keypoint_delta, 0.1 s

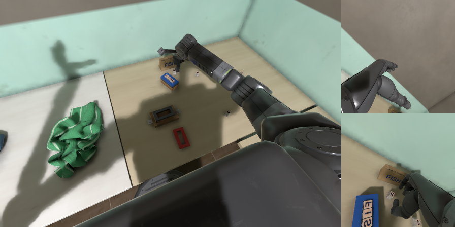R 36 538 626, -1 100 0, -15 0 99, 18, tips 17 24 107, 17 70 108, 6 44 74, -10 40 66, -22 39 59. L -400 104 189, 69 -8 72, 72 11 -68, 96, tips 15 12 123, 21 -106 124, 4 -106 125, -13 -107 122, -28 -104 102. Base. Head -23 57. Camera 1385, 1 86 52, 100 -1 0

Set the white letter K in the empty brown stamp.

R499503501500501504502501495t500500500i500500500m500500499r500500500l500500500 L500500500500500500500500500 B500500500
